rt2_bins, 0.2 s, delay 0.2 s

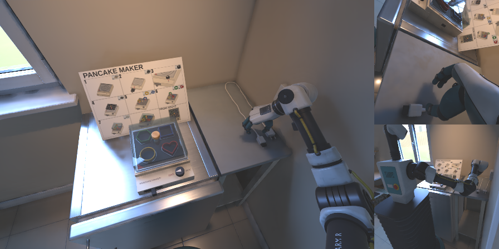R 462 -502 937, 2 -20 -98, 51 84 -16, 43, tips 15 18 125, 23 75 126, 7 75 125, -10 40 66, -21 39 59. Base. Camera 164 -65 1503, 59 -25 -77, -38 -93 0

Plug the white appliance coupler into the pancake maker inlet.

0 128 128 126 128 128 128 142 128 128 128 128 128 128 128 128 128 128 128 128 128 128 128 128 128 128
